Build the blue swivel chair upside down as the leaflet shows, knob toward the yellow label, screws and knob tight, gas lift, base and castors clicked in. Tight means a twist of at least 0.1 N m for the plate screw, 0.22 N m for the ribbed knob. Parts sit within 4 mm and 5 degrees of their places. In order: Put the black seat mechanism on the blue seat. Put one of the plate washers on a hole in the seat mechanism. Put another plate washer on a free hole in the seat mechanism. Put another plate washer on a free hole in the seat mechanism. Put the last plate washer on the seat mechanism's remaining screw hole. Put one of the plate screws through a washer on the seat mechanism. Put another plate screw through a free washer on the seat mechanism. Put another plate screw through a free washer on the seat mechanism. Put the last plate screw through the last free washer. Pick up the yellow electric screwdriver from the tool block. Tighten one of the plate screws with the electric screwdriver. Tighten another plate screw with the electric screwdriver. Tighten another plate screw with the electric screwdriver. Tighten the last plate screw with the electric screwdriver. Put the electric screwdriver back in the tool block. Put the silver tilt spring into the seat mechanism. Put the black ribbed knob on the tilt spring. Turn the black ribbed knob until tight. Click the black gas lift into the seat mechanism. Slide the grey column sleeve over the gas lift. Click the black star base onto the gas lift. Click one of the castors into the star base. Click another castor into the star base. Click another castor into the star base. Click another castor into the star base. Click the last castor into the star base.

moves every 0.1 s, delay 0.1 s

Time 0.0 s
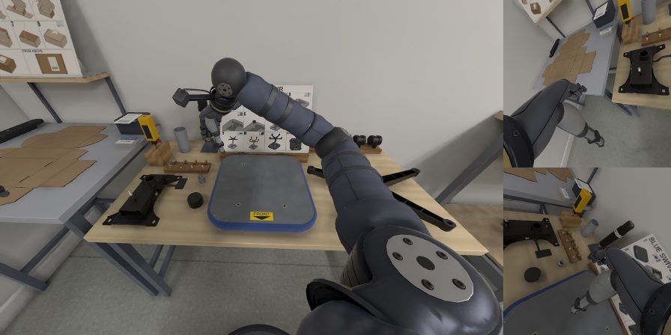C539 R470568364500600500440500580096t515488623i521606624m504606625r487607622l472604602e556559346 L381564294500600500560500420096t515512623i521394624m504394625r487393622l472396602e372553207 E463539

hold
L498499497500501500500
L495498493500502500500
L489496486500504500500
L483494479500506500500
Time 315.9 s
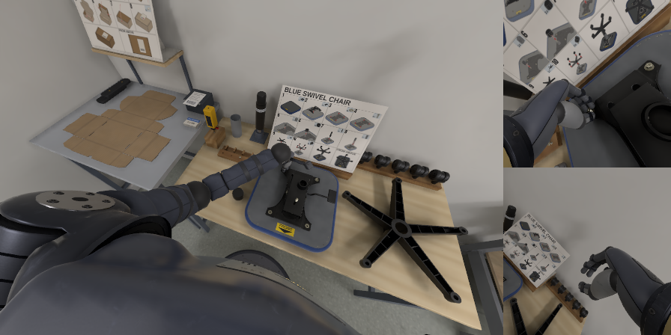C557 R632549304501594534501466594017t515531624i523562625m506563625r490540566l479539560e636550195 L540664355498600492455492411005t515464625i524445625m507444625r490459563l479461557e458619299 E521557

Lt500503500i500497500m500496500
Lt500504500i500496500m500496500
Lt500505500i500495500m500495500r500500501l500500501
Lm500495500r500500502l500500502
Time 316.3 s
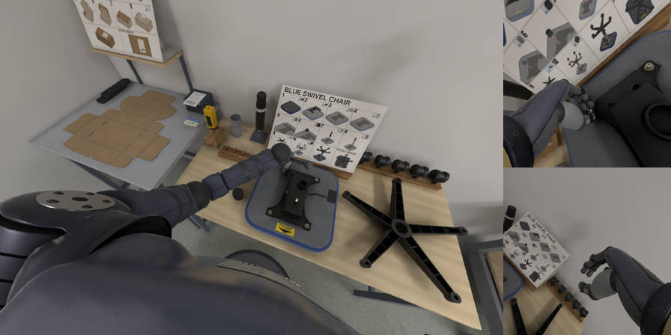C557 R632549304501594534501466594017t515531624i523562625m506563625r490540566l479539560e636550195 L540665355498600492455492411012t515467625i524441625m507440625r490459563l479461557e458619299 E521557

Lm500498500
Lt500500499r500500502
Ll500500501
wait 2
L500498500t500503500i500496500m500497500
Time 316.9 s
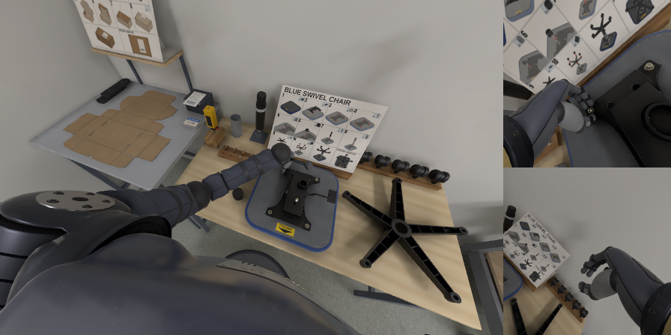C557 R632549304501594534501466594017t515531624i523562625m506563625r490540566l479539560e636550195 L540665355498600492455492411016t515469624i524438625m507437625r490460566l478461559e458619299 E521557

L500495500
L499492500
L497489501
L492486504501501500500
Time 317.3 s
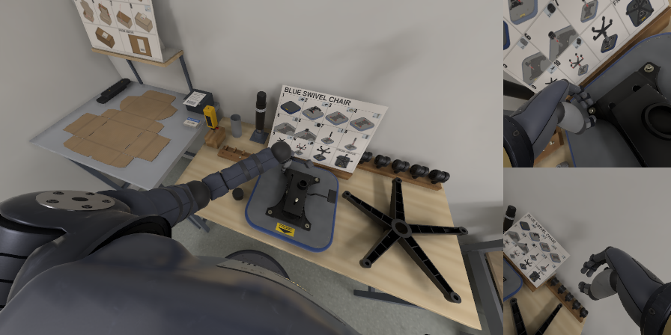C557 R632549304501594534501466594017t515531624i523562625m506563625r490540566l479539560e636550195 L539662355498600492455492411023t515472624i524434625m507434625r490460566l478461559e458619299 E521557

L486486507501502500500
L476489510501503500500
L468492513501505499500
L460496516501505499500
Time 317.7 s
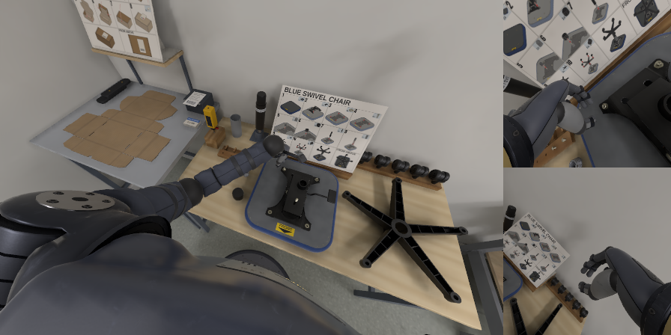C557 R632549304500594534501466594017t515531624i523562625m506563625r490540566l479539560e636550195 L531657358498600494452494412023t515472624i524434625m507434625r490460566l478461559e452618301 E521557

L454499517502505499500e458492504
L452501518502506499500
L453503520501506499500
L454505520501506499500
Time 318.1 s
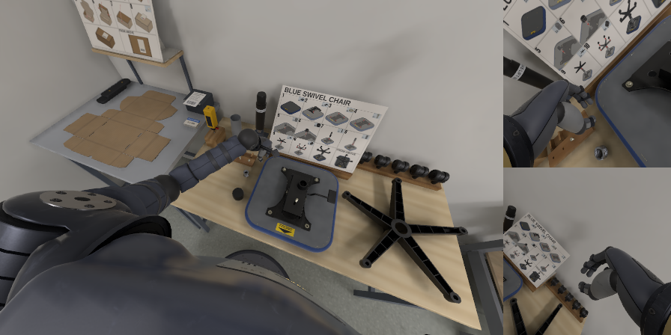C557 R632549304501594534501466594017t515531624i523562625m506563625r490540566l479539560e636550195 L512657366499600497445497417023t515472624i524434625m507434625r490460566l478461559e435616302 E521557

L454508520502507499500
L458512519502506499500
L463516517501505500500
L472517513500504500500
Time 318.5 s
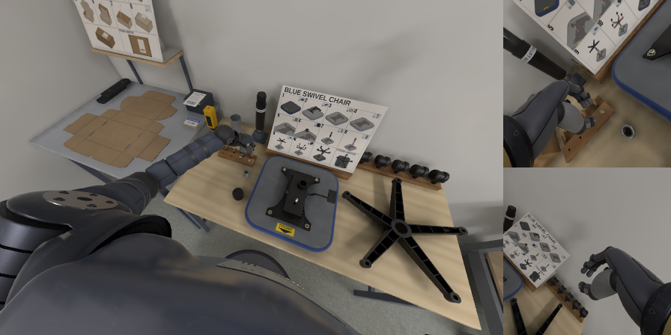C557 R632549304501594534501466594017t515531624i523562625m506563625r490540566l479539560e636550195 L493661374500600499437500422023t515472624i524434625m507434625r490460566l478461559e420611302 E521557

L481516510500503499500
L489513505501502500500
L495509502501501500500
hold
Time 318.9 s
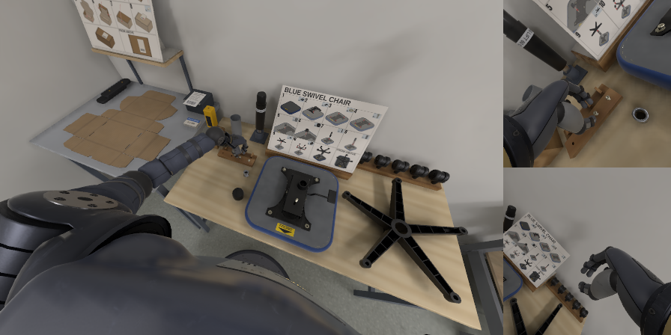C557 R632549304501594534501466594017t515531624i523562625m506563625r490540566l479539560e636550195 L486667378500600500434500425023t515472624i524434625m507434625r490460566l478461559e416609301 E521557

L500501500
hold
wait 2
L500503500
L500506500
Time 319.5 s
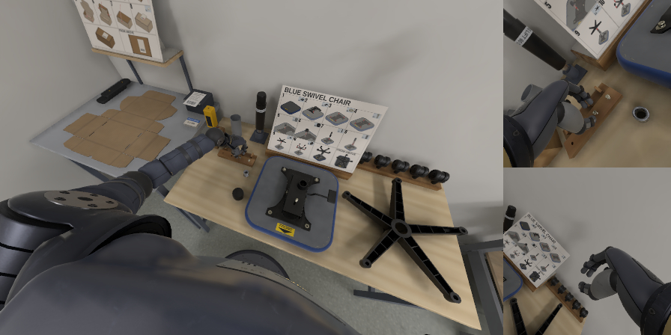C557 R632549304501594534501466594017t515531624i523562625m506563625r490540566l479539560e636550195 L486668378500600500434500425023t515472624i524434625m507434625r490460566l478461559e416609301 E521557

L500509500
L500511500
L500511499
L500509499
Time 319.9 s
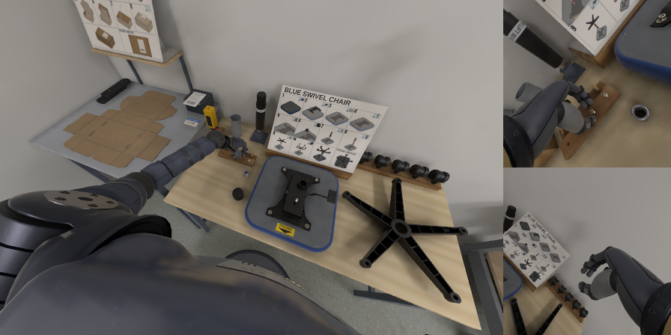C557 R632549304501594534501466594017t515531624i523562625m506563625r490540566l479539560e636550195 L486672378500600500434500425023t515472624i524434625m507434625r490460566l478461559e418610301 E521557

L500506500500501501500
L500504500
L500502500500500500500
L500501500
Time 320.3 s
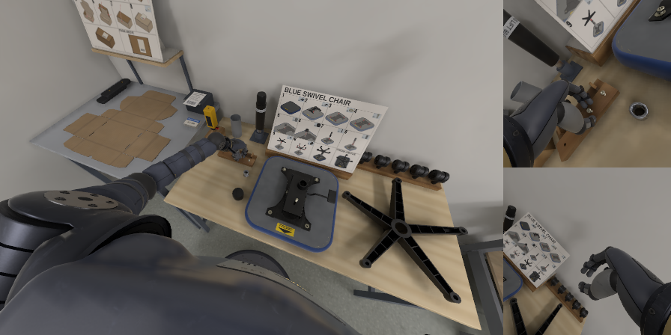C557 R632549304501594534501466594017t515531624i523562625m506563625r490540566l479539560e636550195 L486674378500600500433500426023t515472624i524434625m507434625r490460566l478461559e419611301 E521557

Lt500501501i500499501
Lm499499501
Lt500497500i500502500m500503500
Lt500494500i500505500m500505500
Lm500505500
Lt500495500i500505500m500505500
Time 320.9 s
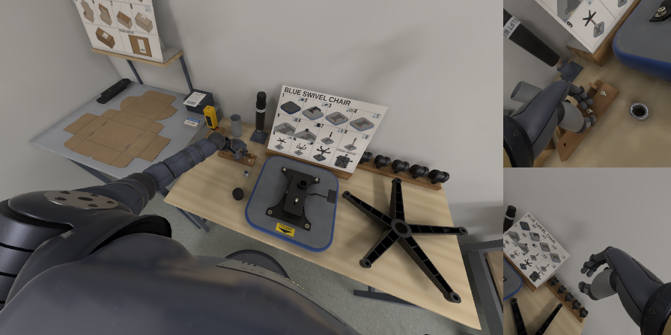C557 R632549304501594534501466594017t515531624i523562625m506563625r490540566l479539560e636550195 L486674378500600500433500425019t515470624i524436625m506437625r490460566l478461559e419611301 E521557

Lt500494500i500505500m500505500
Lt501494500i500505500m500505500
Lt501495499i500502500m500501500
Lt501493498i499502499m500502499r500500499l500500499
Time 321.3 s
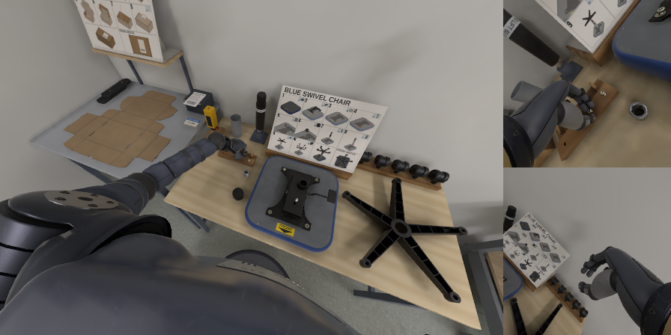C557 R632549304501594534501466594017t515531624i523562625m506563625r490540566l479539560e636550195 L486674378500600500433500425010t515468625i524443626m506443625r490460566l478461559e419611301 E521557

Lt500495499i500501500m500501500r500500501l501500500
Lt500495499r500500501
Lt500495499l500500501
Lt500494499
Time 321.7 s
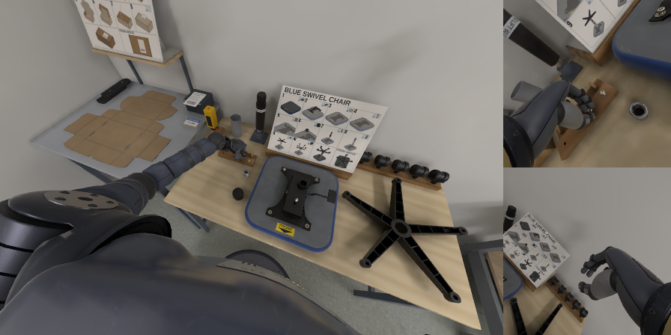C557 R632549304501594534501466594017t515531624i523562625m506563625r490540566l479539560e636550195 L486674378500600500433500425006t515466625i524444625m506444625r490460566l479461559e419611301 E521557

Lt500493499
hold
L500500501t500492498
L500497501
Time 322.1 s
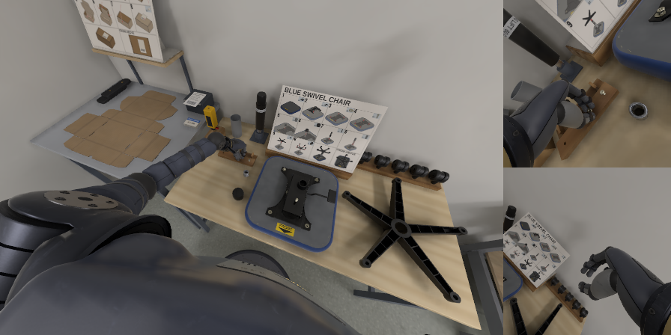C557 R632549304501594534501466594017t515531624i523562625m506563625r490540566l479539560e636550195 L486674378500600500433500425005t515464625i524444626m506444626r490460566l478461560e419611301 E521557

L500492501m500501499
L500488500
L501484498500501500500
L502482497500503500500i499502499m500503499
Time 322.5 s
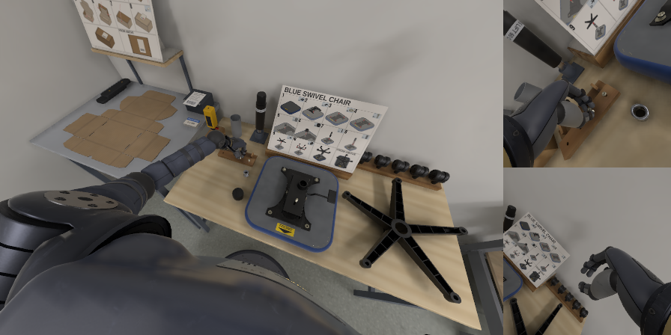C557 R632549304501594534501466594017t515531624i523562625m506563625r490540566l479539560e636550195 L486671378500600500433500425003t515461624i524443626m506443626r490460566l478461560e418610301 E521557

L505480494500506500500
L508479490500509500500
L511477485500513500500t501497498
L513475481499516500500m499504498
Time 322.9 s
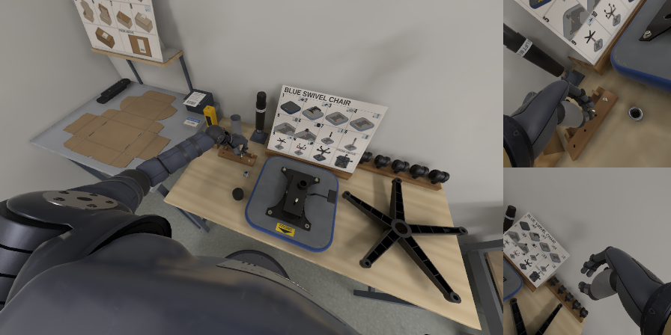C557 R632549304501594534501466594017t515531624i523562625m506563625r490540566l479539560e636550195 L488663375499600500427500431003t515461624i524443626m507443626r490460566l478461560e415607302 E521557

L514474480499517500500i499503499
L515474480500518499500
L515475479500518499500t500499499i500502499m500501499
L515475480500518500500t500498500r500500498l501500499
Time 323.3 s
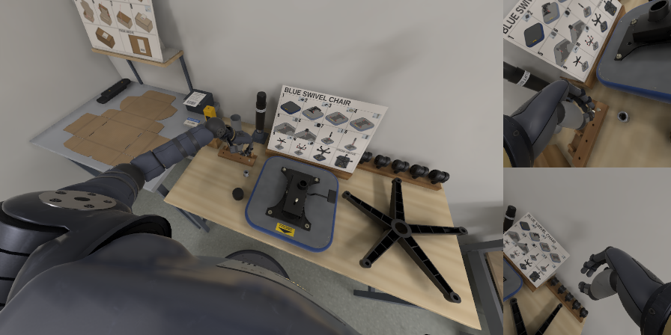C557 R632549304501594534501466594017t515531624i523562625m506563625r490540566l479539560e636550195 L494652367500600500413500452003t515462624i523443625m506445625r490460566l478461560e412603305 E521557

L516475479499518500500t500498500i500501500m501500500r500500497l501500498
L516476478499518500500
L517478477499518500500r500500498l500500498
L518481477500518500500
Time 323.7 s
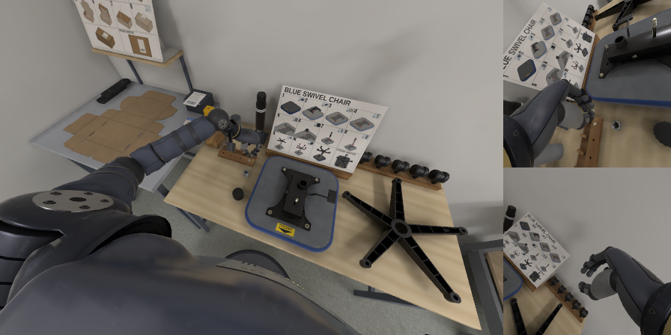C557 R632549304501594534501466594017t515531624i523562625m506563625r490540566l479539560e636550195 L501641358500600500403500477004t515463624i524443626m507444625r490460564l479461558e413600308 E521557

L520484476500518500500
L520486474499518500500
L521487473499518500500
L521488473500518500500
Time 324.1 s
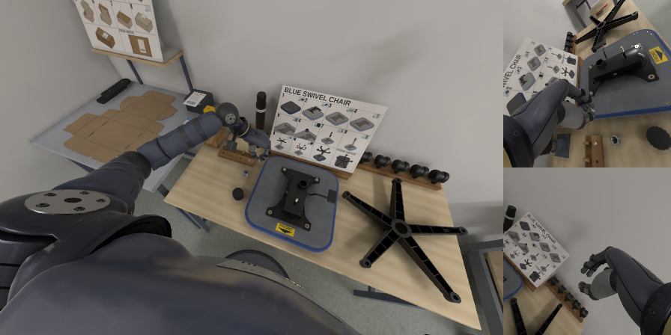C557 R632549304501594534501466594017t515531624i523562625m506563625r490540566l479539560e636550195 L509634347500600500400500504004t515463624i524443626m507444625r490460563l479461557e418599312 E521557

L521489473500518500500
L521489473499518500500
L521491472499518500500
L521494472500518500500
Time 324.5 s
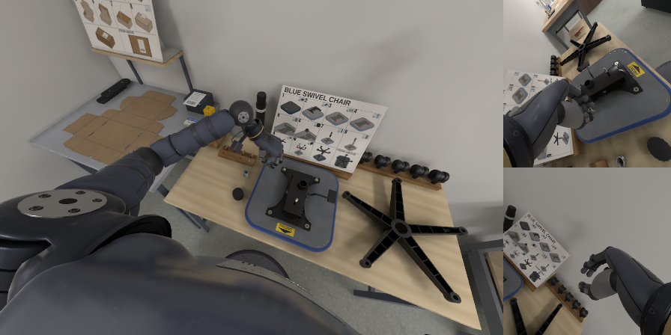C557 R632549304501594534501466594017t515531624i523562625m506563625r490540566l479539560e636550195 L518629335500600500405500531004t515463624i524443626m507444625r490460563l479461557e426599316 E521557

L522497472500518500500
L522500472499518500500
L522501472499518499500
L522502472500518499500
